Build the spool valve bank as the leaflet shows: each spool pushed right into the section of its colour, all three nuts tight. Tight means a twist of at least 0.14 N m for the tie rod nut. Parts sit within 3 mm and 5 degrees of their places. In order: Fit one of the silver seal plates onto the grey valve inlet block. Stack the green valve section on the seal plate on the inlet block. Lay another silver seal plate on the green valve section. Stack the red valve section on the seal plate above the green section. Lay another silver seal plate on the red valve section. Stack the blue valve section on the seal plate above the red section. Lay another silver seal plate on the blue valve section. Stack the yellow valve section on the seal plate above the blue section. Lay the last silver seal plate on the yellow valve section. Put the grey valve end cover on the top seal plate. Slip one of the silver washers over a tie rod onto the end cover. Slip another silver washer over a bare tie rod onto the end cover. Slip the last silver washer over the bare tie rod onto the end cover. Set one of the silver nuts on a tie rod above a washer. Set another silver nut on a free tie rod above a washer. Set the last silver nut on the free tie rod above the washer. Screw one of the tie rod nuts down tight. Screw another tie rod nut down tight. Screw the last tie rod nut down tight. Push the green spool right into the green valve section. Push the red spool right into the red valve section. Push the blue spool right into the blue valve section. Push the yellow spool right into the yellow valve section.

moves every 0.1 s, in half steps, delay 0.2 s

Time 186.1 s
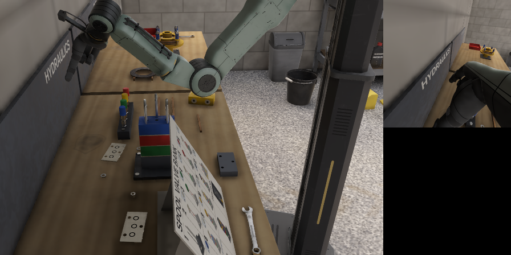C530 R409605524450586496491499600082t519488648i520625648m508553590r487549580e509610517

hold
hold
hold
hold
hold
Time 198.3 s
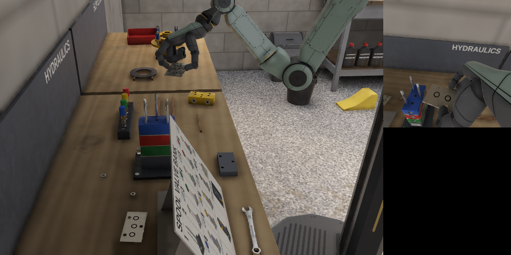C530 R489611532492587451401500516030t523523632i522590631m508554575r487552568e590616543

R527596491500444498500
R529598491500442498500
R529596491500442498500
R527596489500444498500t501526490i504477492
R527596489500444498500
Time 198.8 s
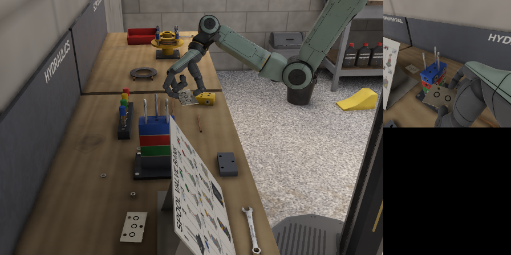C530 R497636530519586453406502465030t523523632i522590631m508554575r487552568e591616546

R525590491502448500500
R521586490502452500500
R519580492502458500500
R513572495502466500500
R508566497502472500500
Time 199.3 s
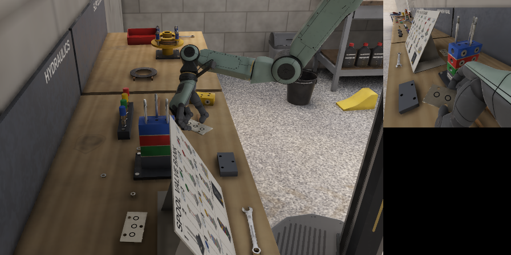C530 R506663528541586469436503423030t522523631i522590632m508554575r487552568e580612548

R504556498502482500500
R502544498502492500500
R500528498
R500516500
hold
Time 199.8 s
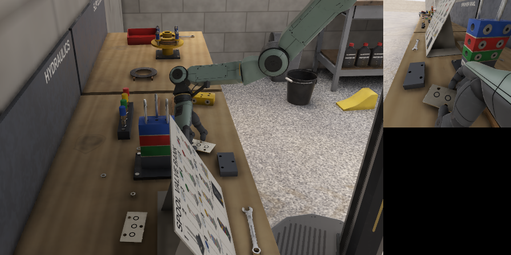C530 R508679527548585479455504411030t522524631i522590632m508554575r487552568e570605548

hold
hold
R500502500t501514496i502486496
Rt500501500i500499500
Rt500499501i500501501
R500502500t499499502i500501502
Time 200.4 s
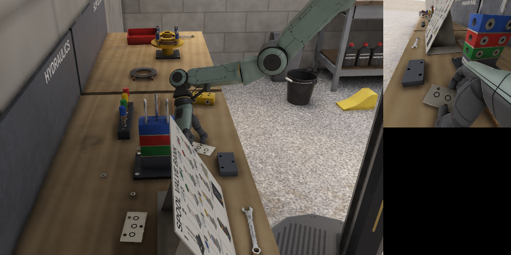C530 R508682527548586480455504411030t522523631i522590632m508554575r487552568e569605549

Rt499499502i499502503
Rt499499503i499503504
Rt498498506i498506509
Rt498498505i497507509
Ri497509508
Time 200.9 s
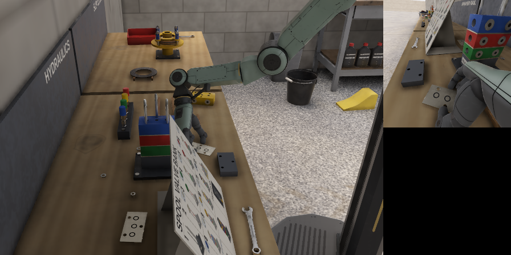C530 R508682527547586480455504411031t521522633i522590634m508554575r487552568e569605549

Rt498498501i497511505
Rt499498501i497513504
Rt499499502i497514504
R504508496t501499501i497515503
R504490496t501498501i496516503
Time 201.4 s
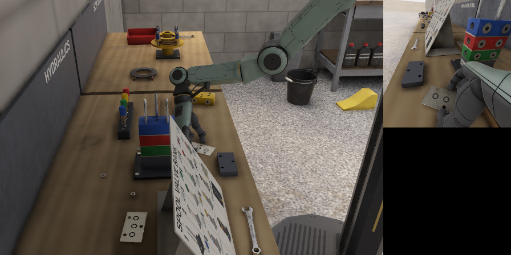C530 R507680528546586479455502411032t519520639i522589641m508554575r487552568e569605549

R505474494502502498500i497516502
R502466496502508498500t501499500i499505499m500500501r500499501
R500468500502518500500t500499499i501494497m500499507r500498506
R498482502502534502500t499498499i501491497
R494492501504548502500i501493498m500500507r500499507
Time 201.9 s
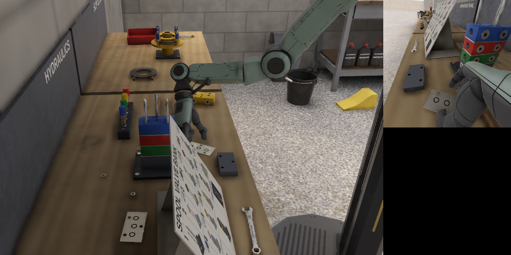C530 R508675527546586479452504412042t521518641i518605644m508554576r487552568e573608548

R492496501506556503500m500500507r500499506
R492496499508560505500m500500506r500499505
R494496497510562505500m500499504r500499503
R496498496510562503500m500500502
R496498496510560503500
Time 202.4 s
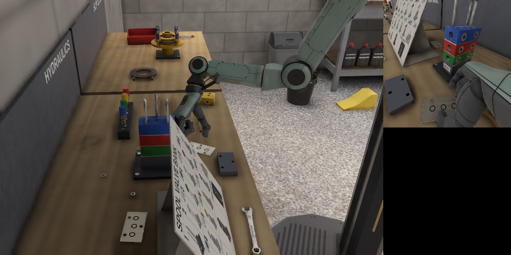C530 R505672527531589465418506442039t520516640i520596641m508553587r487549578e592617544

R496498496510560501500
R498500496508560501500
R502500496506558501500
R504500496504554500500
R504500496502552500500
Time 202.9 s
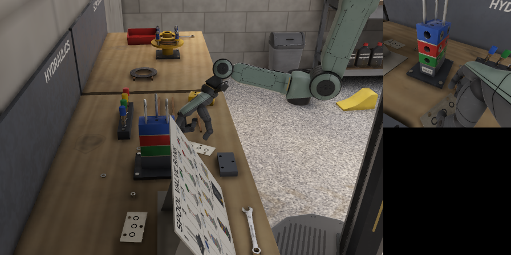C530 R503671526507592462400507498039t520516640i520596641m508553589r487548579e614622537

R504500496502550500500
R506500497500548500500
R509502495500548500500
R511502495500548502500
R511502495498548504500
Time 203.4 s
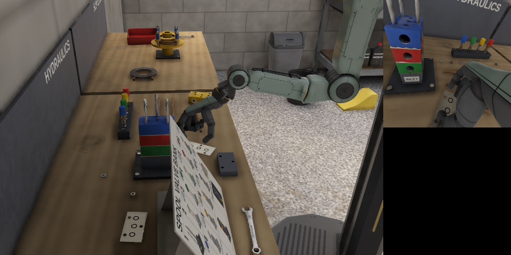C530 R504671525489593464411507546039t520516640i520596641m508553589r487548579e625623534

R513500495498548504500
R515500496497548506500
R515502496497550506500
R517504496497550508500
R519504494499552510500
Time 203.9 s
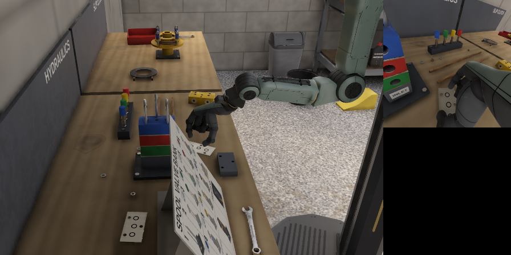C530 R507671524470591472441505581039t520516640i520596641m508553589r487548579e629623535

R521504494499556510500
R521502492501560510500
R523504492503560510500
R523506492503560510500
R521506492503558508500
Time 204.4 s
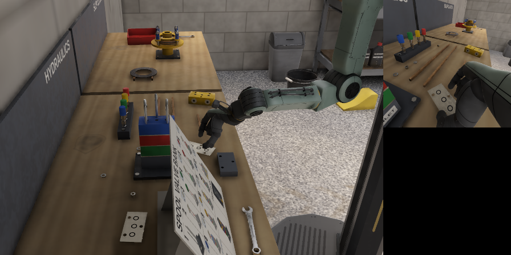C530 R511671524452587493489503599039t520516640i520596641m508553589r487548579e624623534

R515504494504552504500
R506506497502538502500
R498510500500526500500
R498508502500514498500
hold
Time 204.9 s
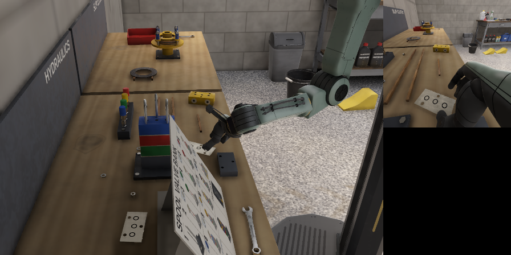C530 R516672523447582521537500593039t520516640i520596641m508553589r487548579e611622526

hold
R500500500
R498502500t500501498i500499498
R490516503t500503498i500498500
R481528508498500500500t501508499i501493499m500500498r500500499
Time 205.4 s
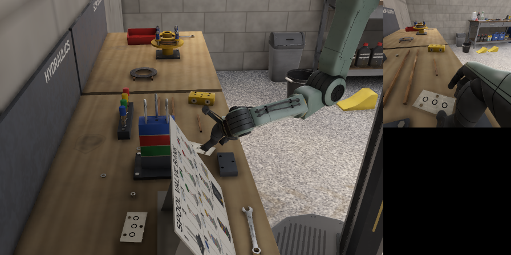C530 R516673524449583524543500590039t520516640i520596641m508553589r487548579e608621524

R485522506t501501496i501498496m500500501r500500501
R494510503t500504500i500496499m500500499r500500499
R492514503t500508498i501492498m500500496r500500497
R485526506t500498499i500502499m500500501r500500501
R487524507r500500502
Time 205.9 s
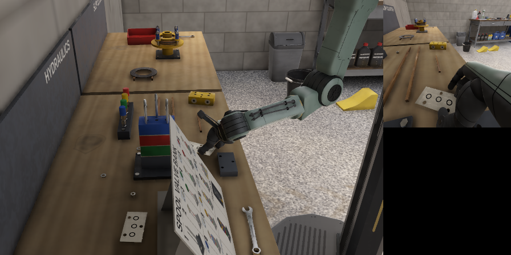C530 R513678525449583524543500590032t520521636i521591637m508553589r487548579e606620523

R496518502t500492499i499508499m500500503
R500516502500500498500i499507501
Rt499498500i498508502
Ri498509503
Ri497510504
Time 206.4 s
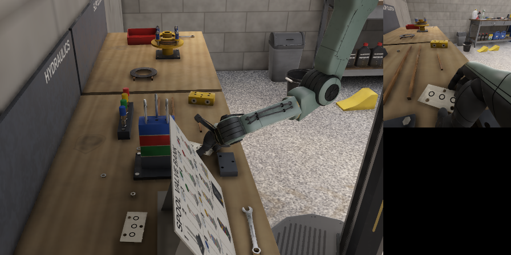C530 R510681526449583524543500590032t521520634i522588633m508553590r487548580e603620522

Ri497511504
Ri497511504
Rt500502497i499506500
Rt501506495i500499497
R502512504i500498497
Rt501504497i500497499
Rt500501501i500497499
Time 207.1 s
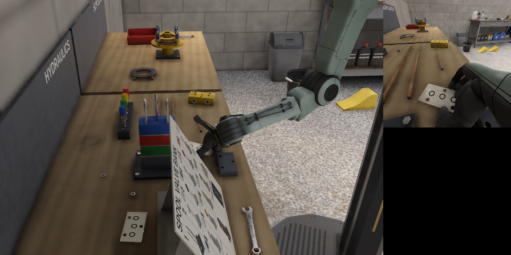C530 R510682526450583525543499590028t521523631i522588631m508553590r487548580e603620522

Rt501510499i502489497m500500497r500500497
Rt501520496i503481493m500499496r500500496
Rt501522492i503481492m500500496
Rt500495499i498508504m500500502r500500503
Ri497515507m500500503r500500503
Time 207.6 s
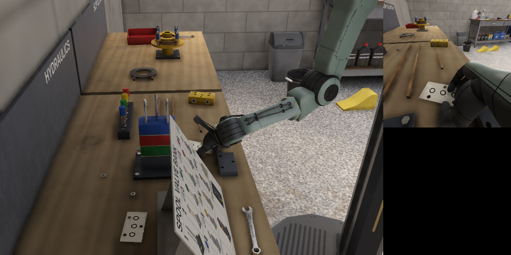C530 R510683526450583524543500590007t522537628i525573625m508552586r487549577e603620522

Rm500500503r500500504
Rr500500503
R500500500i499504502m500500501r500500501
Ri499504502r500500499
Ri499504501
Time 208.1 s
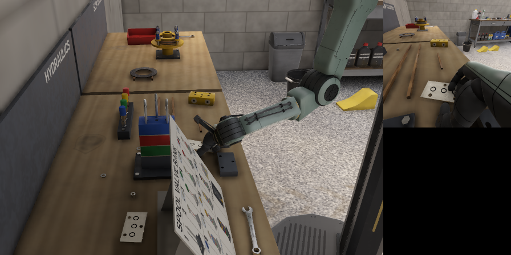C530 R510682526450583524543500590021t522528628i523583629m508552589r487548581e603620522

hold
Ri499504501
Rt500499500i499504501
R500490502t500496500i499508501
R500474502t498493506i498512506
R511464495t497494505i498507506
R529464489i499501504
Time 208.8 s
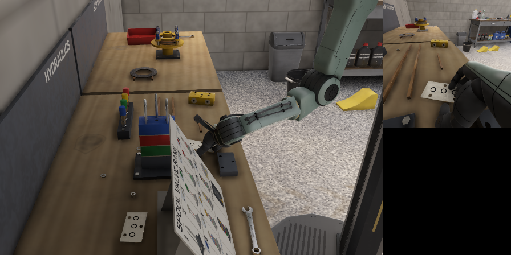C530 R510682526450583524543500590024t522527628i522587630m508552590r487548580e603620522

R532474487t498498502i500497501
R521486490
R509494495t501499501
Rt502500500i500499499
hold
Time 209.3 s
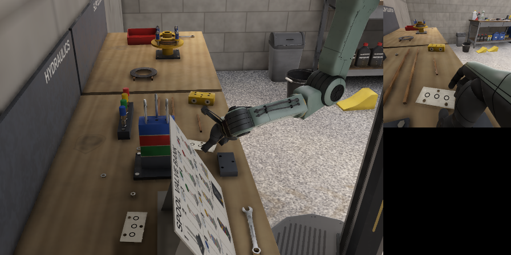C530 R516674524450583524543500590035t519519634i520594637m508552590r487548580e608621524

hold
R502500502500498500500
R509498513500490500500
R514496524500482500500
R511498525500482502500
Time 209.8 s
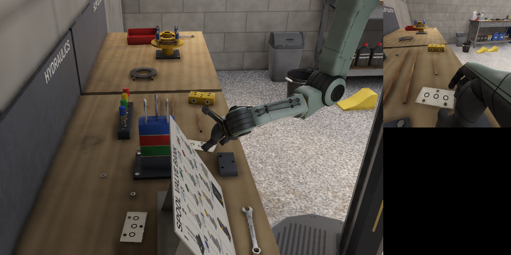C530 R516673523450583524543500590034t521519634i521593636m508552590r487548580e609621524

R506502521502486502500
R503502510
R500500502500498500500
hold
hold
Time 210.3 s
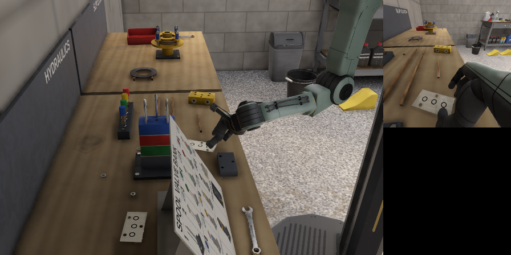C530 R518673528447583517530500595034t521519634i521593636m508552590r487548580e618623530

R492512503
R481524506
R477528508
R479528508
R483524506
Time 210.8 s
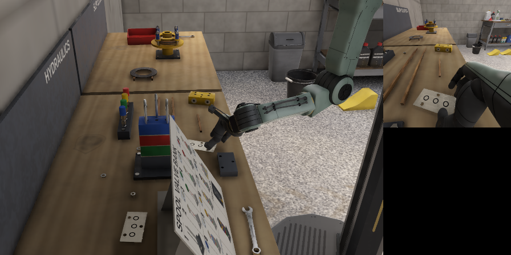C530 R516676529447583517530500595034t521519634i521593636m508552590r487548580e616622529

R490520503
R496516502
R498512500
Ri500500501
R500512500500500498500t499499501
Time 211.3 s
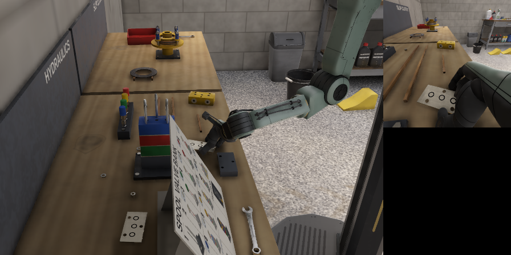C530 R512681530446583517530500595034t521520634i521593635m508552590r487548580e613622528

hold
Rt498499501i499500502
hold
Rt497499501
Rt499502497i500499498
R498512500t500505495i501496495
Ri501495495
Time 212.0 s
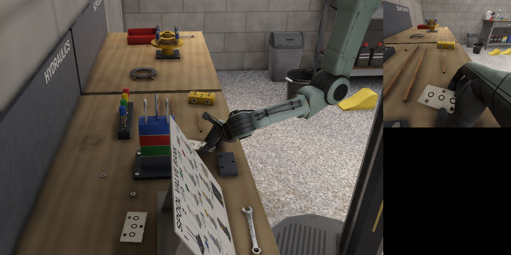C530 R512681530446583518530499595034t522519634i521593636m508552590r487548580e612622528

Rt500504497i501495497
Rt499502501i500496499
Rt499511500i501487497m500500497r500501497
Rt500521496i503479493m500499496r500500496
Rt501525494i504476491
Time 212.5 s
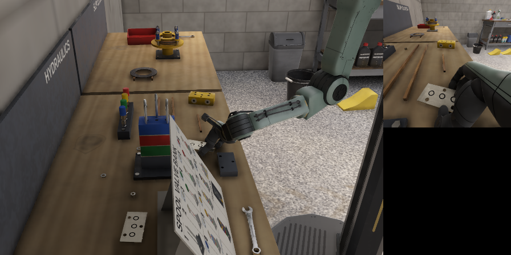C530 R512682530447583517530500595030t523523630i522590631m508552589r487548580e612622528

Rt500525493i504476490m500500496r500500497
Rt500525492m500500496r500500497
Rm500500496r500500497
Rm500500496r500501497
R500504502m500500496r500501497
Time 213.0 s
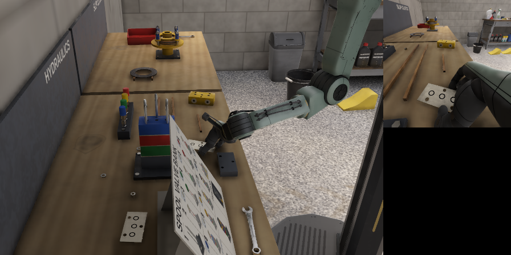C530 R512682530446583517530500595029t523523632i522590631m508552583r487549574e612622528

R500496502
R500488502m500501497r500501497
R498470500
R500456500
R500450500m500502499r500501498
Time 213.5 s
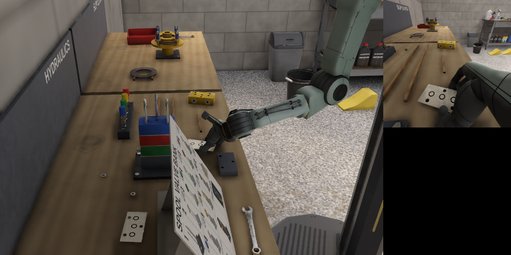C530 R512681530447583517530500595029t522523632i522590631m508552577r487550569e613622528

R500454500
R500472500
hold
hold
R496478502502496502500
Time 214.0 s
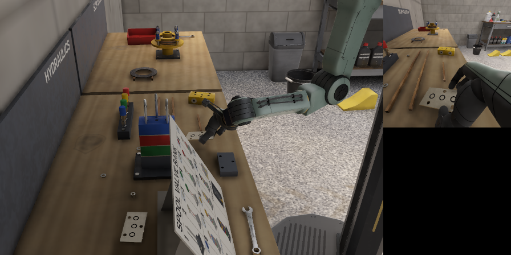C530 R512670530447583517530500595030t522523632i522590631m508554576r487551567e614622528

R490452503502492504500
R482430502501492506500
R476414499501490506500
R468402495501490506500
R465398488503490506500
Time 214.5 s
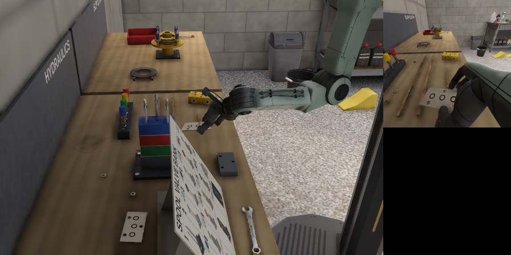C530 R509658531443581515525500597030t522523632i522590631m508554576r487551567e614622529

R462398482503490508500
R458402475501488508500
R457406469501488508500
R454410461501488508500
R449418452501486510500
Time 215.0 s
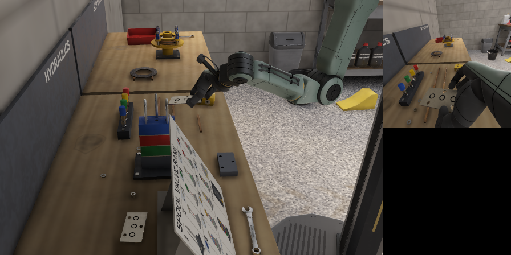C530 R498630525437577509514500599030t522523632i522590631m508554576r487551567e606621525

R446426442501484510500
R447442434501484510500
R449462432499484512500
R458490439499486512500
R471512453499488508500
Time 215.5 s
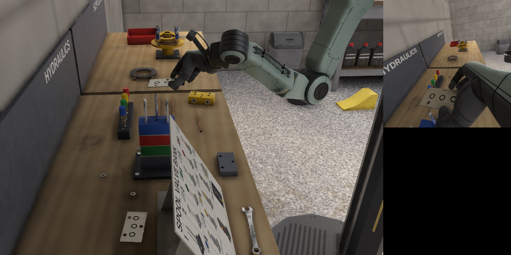C530 R484611510430572501500500600030t522523632i522590631m508554576r487551567e593616516

R485528472497490506500
R495532489
R500522498
R500508500
hold
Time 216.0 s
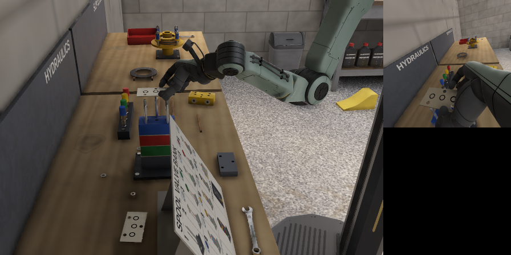C530 R478614500427568494492501600030t522523632i522590631m508554576r487551567e591615514

hold
R502500502
R502504502500498502500
R500506502t502525490i504477491
R500506502
R500506502
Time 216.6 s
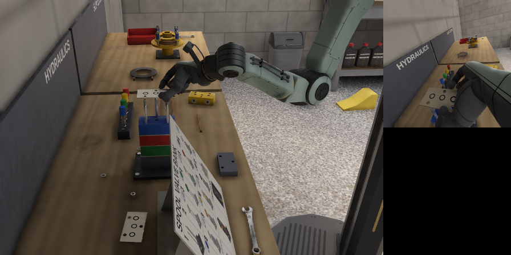C530 R478616500426567493492501600030t521523632i522590631m508554576r487551567e592615514

R500506500
R500506500
R502508500
R502508500
R502508500
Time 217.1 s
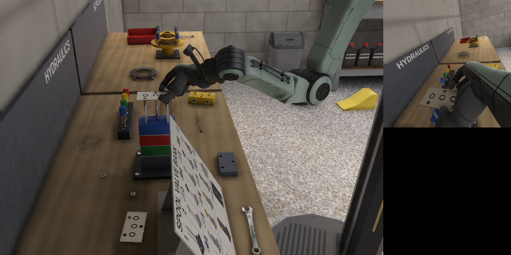C530 R477618500426567493491501600030t522523632i522590632m508554576r487551567e593616515

R500508500
R500510500
R500510500
R500508500
R500506500
